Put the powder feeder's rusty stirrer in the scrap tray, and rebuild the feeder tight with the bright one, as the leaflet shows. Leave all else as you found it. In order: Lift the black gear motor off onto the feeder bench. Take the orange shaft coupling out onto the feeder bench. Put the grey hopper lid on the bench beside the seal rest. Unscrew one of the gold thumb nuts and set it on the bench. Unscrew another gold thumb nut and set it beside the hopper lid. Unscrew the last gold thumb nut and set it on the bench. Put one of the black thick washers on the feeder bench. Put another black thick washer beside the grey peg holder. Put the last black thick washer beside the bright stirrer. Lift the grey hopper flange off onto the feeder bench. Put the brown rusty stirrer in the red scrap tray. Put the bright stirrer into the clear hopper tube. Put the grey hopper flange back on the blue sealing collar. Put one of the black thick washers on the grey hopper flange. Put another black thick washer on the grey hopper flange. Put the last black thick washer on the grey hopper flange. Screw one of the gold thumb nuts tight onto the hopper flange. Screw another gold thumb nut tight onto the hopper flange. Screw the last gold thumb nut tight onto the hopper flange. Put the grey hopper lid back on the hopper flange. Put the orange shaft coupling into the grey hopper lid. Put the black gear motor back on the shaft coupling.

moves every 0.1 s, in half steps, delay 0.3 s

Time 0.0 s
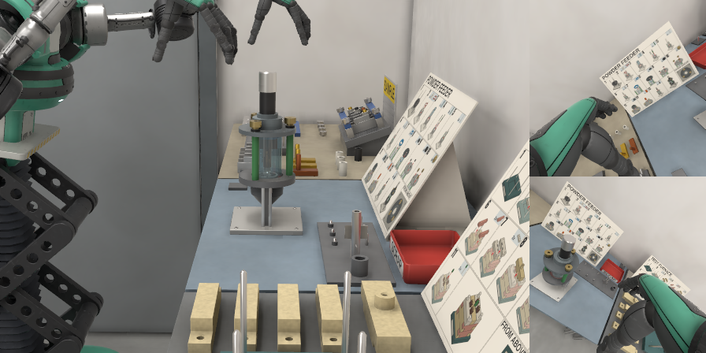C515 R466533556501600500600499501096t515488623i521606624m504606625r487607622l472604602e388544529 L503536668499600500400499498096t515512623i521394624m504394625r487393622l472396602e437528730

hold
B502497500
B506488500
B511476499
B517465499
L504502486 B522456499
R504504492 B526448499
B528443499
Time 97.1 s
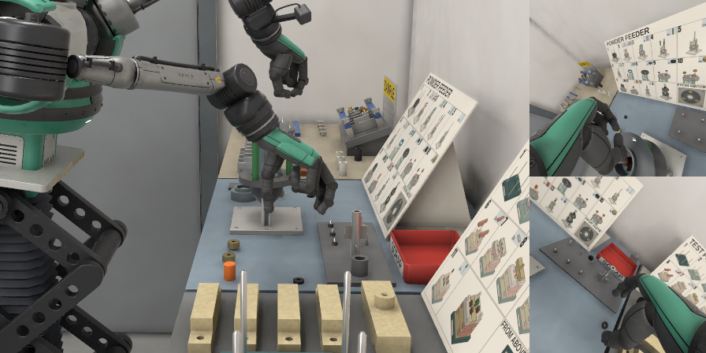C515 R509588539501600500599499513065t515506624i524585625m506588626r490540566l479539559e425527475 L508558606500600500441500419000t518464605i519446606m506455563r490457556l478458551e460499661

Rt500502500i500499500m500498500 Lt500495500
Rt499500500m500499500 Lt500495499
Rt500501500 Lt500499499i501503498
Lt500499498m500500498r500500498l500500498
Lm500500497r500500497l500500497
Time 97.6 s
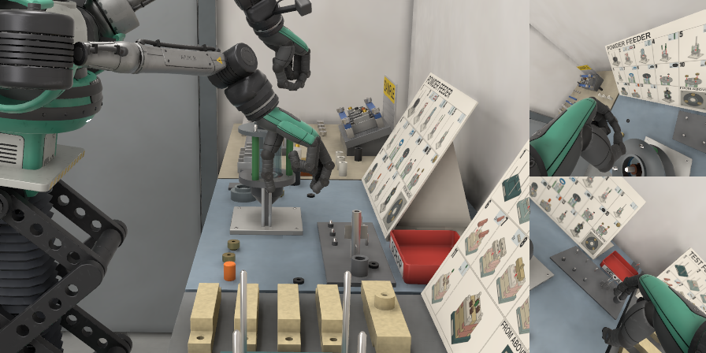C515 R508583542500600500599500517059t515510624i524584625m506584626r490540566l479539559e426524476 L509556608500600500439500421000t518460607i519448609m506457574r490460566l479461560e459497665

Lt500498499i500502500r500500498l500500498
Rm500499500 Lt501503505i498493509m499501506r500500499
Lt500521517i497473518m498492531
Lt498540518i501457516m498467549r500500501l501500501
Lt498544510i503458506m499443543r500500502l500500502
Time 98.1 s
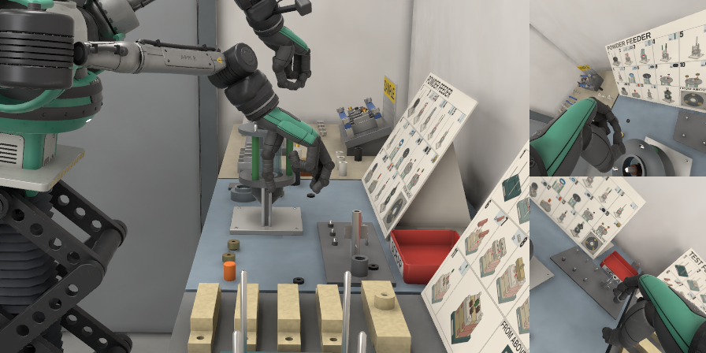C515 R508583542500600500599500517058t515510624i524583625m506584626r490540566l479539559e426524476 L509556609500600500439500421000t517461606i520449609m506456572r490460564l479461557e459497665

Lt500529502i505473499m501445522l500500502
Lt499514498i505488498m502473506r500500502
Lt499506499i503495499m502487500r500500501
Lm501495499
R498498501 L500500503t499495501i500503501m500500499
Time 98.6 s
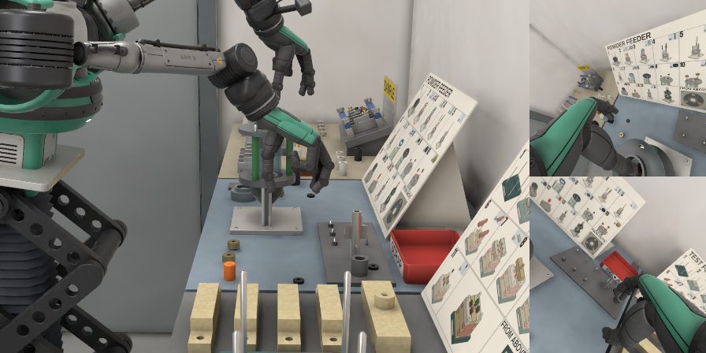C515 R508583542500600500599500517058t515511624i524583625m506583626r490540566l479539559e426524476 L509556609500600500439500421094t517508624i521397625m505400626r490460565l478461559e459497665

R497484510500496500500 L495498517500508500500t500488501i500509501m500508499
R496468521500494500500 L489498537500516500500t500487501i500512501m500511500
R493446536500488500500 L483496562500524500500t500489500i500511500m500512500
R491430550500484500500 L479496580500530500500t500491499i500510499m500512500
R489422563500482500500 L477494590500536500500t499495500i500503500m500505500e447506611
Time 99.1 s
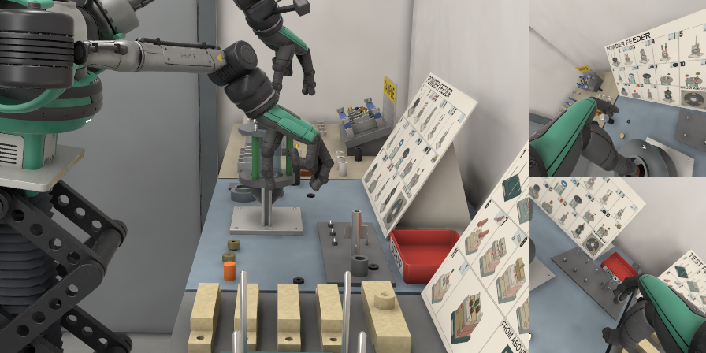C515 R508582543500600500598500519058t515511624i524583625m506583626r490540566l479539559e426524476 L508556611500600500436500423087t515503625i523402626m506400625r490460566l478461559e459497667

R486424572500482500500 L475494591500536500500t500497500i500504500m500505500e436510609
R485434581500480500500 L477494590501536502500t500495500i500501500m500501500
R484446589501480502500e543460538 L477496590501536502500t500499500i500501500
R483462595501480502500e547460547 L477496590501536502500t500499500i501500500m500501500
R483474601500480500500 L475496591500536500500t500502500i500501500
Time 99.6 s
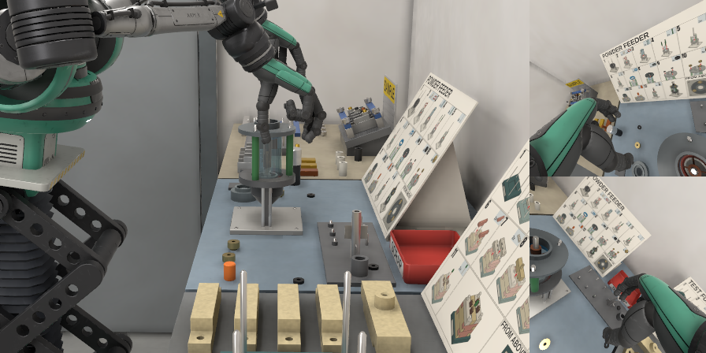C515 R505564558501600499595500532058t515511624i524583625m506583626r490540566l479539559e432518479 L503555632500600500417500445065t515492624i523413626m506413625r490460566l478461559e448498692

R481482602500480500500 L475496591500536500500i500502500
R480486603501480502500 L475496591501536502500m500501500
R482488599503482500500e543478558 L476496588501536502500
R484494589502484499500e537476560 L477496584503534500500
R487504567502488499500e528488544 L482496571502528499500
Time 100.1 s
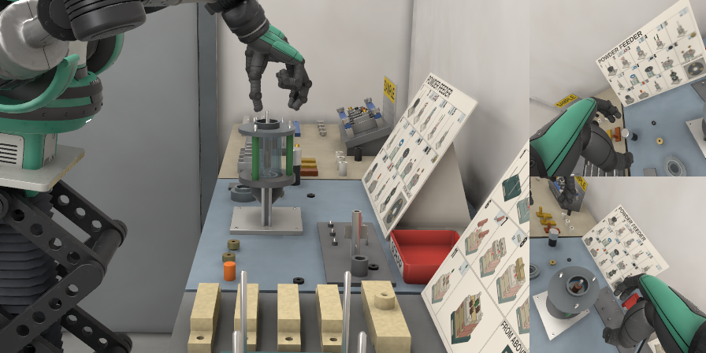C515 R501556584500600499587501549058t515511624i524583625m506583626r490540566l479539559e444509491 L497555655500600499403500475062t515491624i524414626m506414625r490460566l478461559e425511716

R490518546502492499500 L487496551500520500500
R495532522 L493498526501512502500
R499536506
R500526497 L500500500
R500510497
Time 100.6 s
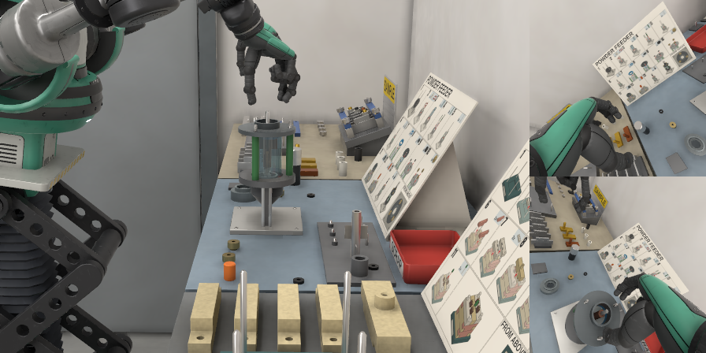C515 R497558602500600500581500558058t515511624i524583625m506583626r490540566l479539559e453506505 L492554672500600500400500499062t515492624i523415626m506415625r490460566l478461559e405527725

hold
hold
hold
R501514502
R500530503500498500500
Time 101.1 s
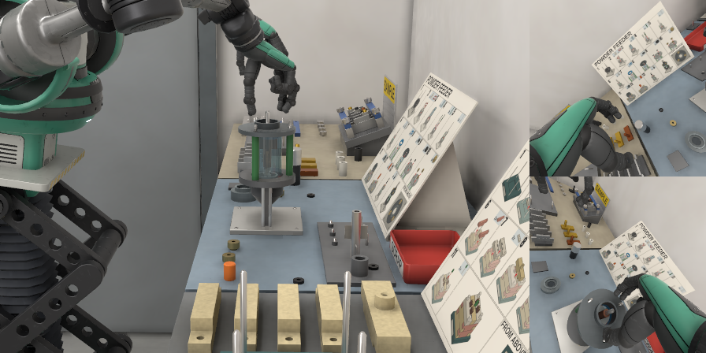C515 R497562602500600500581500558058t515511624i524583625m506583626r490540566l479539559e454508505 L492554673500600500400500500062t515492624i523415626m506415625r490460566l478461559e404527725

R500534503
R498526501
R497516500
hold
hold
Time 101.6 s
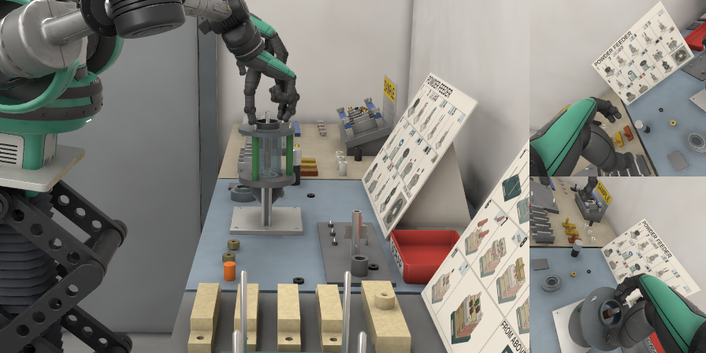C515 R497567603500600500581500559058t515511624i524583625m506583626r490540566l479539559e455510505 L492554673500600500400500500062t515492624i523415626m506415625r490460566l478461559e404527725

Rt500503500i500497500m500497500
Rt500505500i500495500m500495500
Ri500495500m500495500
R500500500t500504500i500495500m500495500
Rt500499500i500495500m500495500
Ri500495500m500495500
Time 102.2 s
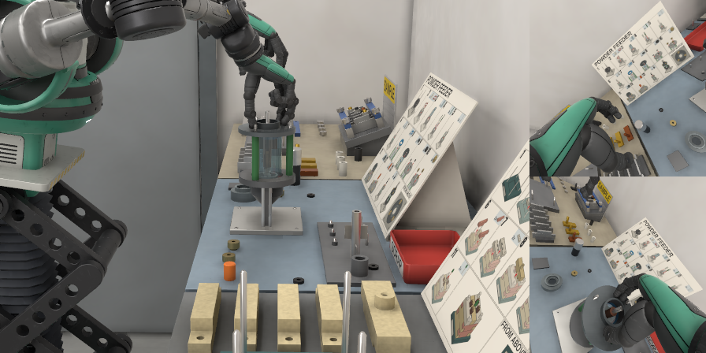C515 R497568603501600500581500559051t515514624i524580626m506580625r490540566l479539559e456511505 L492554673500600500400500500062t515492624i523415626m506415625r490460566l478461559e404527725

Ri500495500m500495500
Rt500501500i500499500m500499500
Rt501512499i499495499m500495499r500500499
Rt501523496i499490498m500491497r500500497l500500497
Rt502530493i499485496m500486495
Rt502528493r500500497l501500497
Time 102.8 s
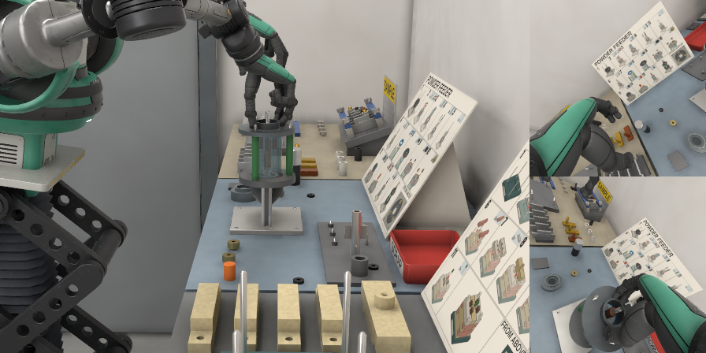C515 R497568603500600500581500559046t515513624i524574626m506575626r490540566l479539559e456511505 L492554673500600500400500500062t515492624i523415626m506415625r490460566l478461559e404527725

Rt502529493i498483496m499484495r500500497l501501498
Rl501501498
Rr500500497l500500498
Rm500486496r500500497l500500498
R500488500 L500500487500502500500
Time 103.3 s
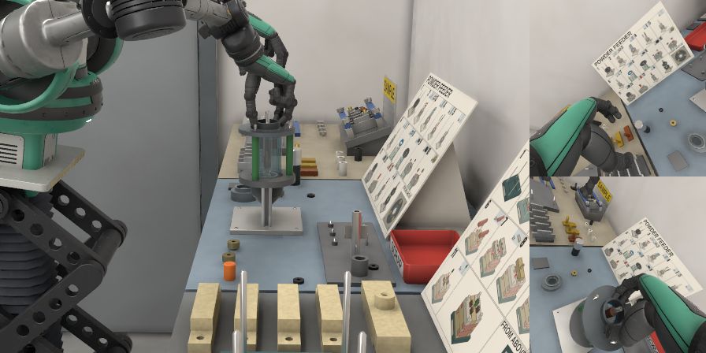C515 R497568603500600500581500559042t515516624i524573625m506573625r491540561l479540555e456511505 L492554673500600500400500500062t515492624i523415626m506415625r490460566l478461559e404527725

R500472500r499501498l500501498 L502500468500508500500
R500454500e492478499 L505500442500514500500
R500446497e490474500 L505500419500520500500
R501444494r500501499l500501499e489476499 L505502404500526500500
R503448488 L506504395500528500500
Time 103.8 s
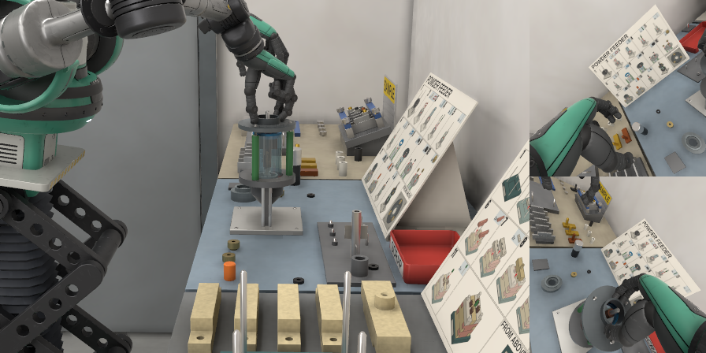C515 R497565603500600500581500559042t515516624i524573625m506573625r490540558l479541552e456510505 L492554668500600500400500504062t515492624i523415626m506415625r490460566l478461559e406526725

R505466465498502501500 L508504391498528501500e564454472
R509484434r500502499 L508500391497528500500e564448462
R511502407501504502500 L508500391499528498500e565454459
R512508396 L507502393499528498500e565462453
R512512393500504500500 L508500391497528500500e568464444
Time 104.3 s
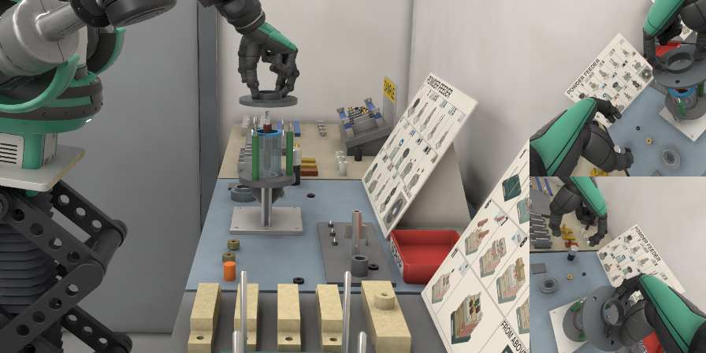C515 R498554598500600499581500558042t515516624i524573625m506573625r490541557l478542551e452505503 L494555643499600501404499527062t515492624i523415626m506415625r490460566l478461559e420515720

R512520393 L507502393498528501500e565468441
R511534402500504500500 L506502401499526498500e560476440
R510552410500504500500 L506506414499524498500e550486447
R508572427498504501500 L506514437499518498500e537494460
R505588445498504501500 L505528461497510500500
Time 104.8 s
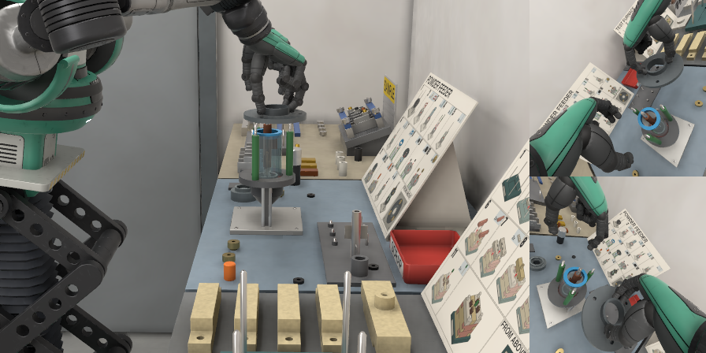C515 R501557571500600500583500556042t515516624i524573625m506573625r490543556l478542551e439513486 L496555616499600501413499550062t515492624i523415626m506415625r490460566l478461559e437505706

R503600462497504500500 L502538483497504500500
R502604473499504498500 L499540496
R501606479500504500500e496526495 L500528500
R501604479500504500500e502524499
R501600479499504498500e502526499 L498502501
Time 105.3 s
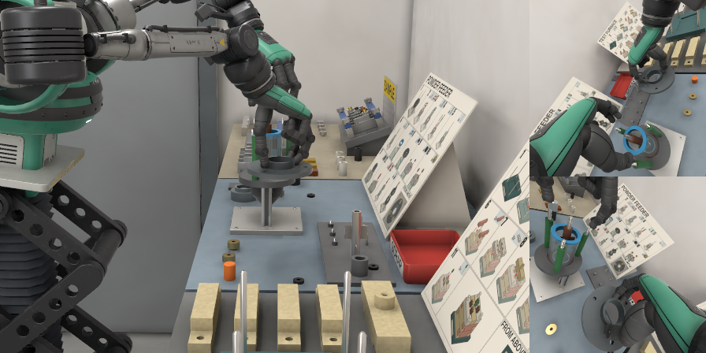C515 R503579556500600500585501553042t515516624i524573625m506573625r490543556l478542551e429523477 L497562603500600500419500559062t515492624i523415626m506415625r490460566l478461559e447504697

R499594480e503528500 L498500501
R500576484e505518503
R498562491500502500500
R500548497
R499542498
